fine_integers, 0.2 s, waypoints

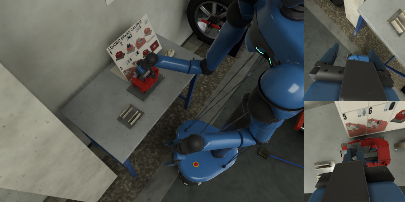R 541 -307 174, 41 -29 -87, -59 -80 -1, 17. L 365 249 205, 48 0 -87, 0 -100 0, 94. Base. Camera 422 519 1274, 2 -48 -88, -100 -1 -2
54107,-30690,17448,27471,-9067,7425,1743,36491,24915,20467,-30409,23,-7866,9400,0,0,0

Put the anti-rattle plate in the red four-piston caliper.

54513,-30591,17280,27460,-9052,7369,23,36911,25020,20288,-30433,19,-7813,9400,-3640,-931,13
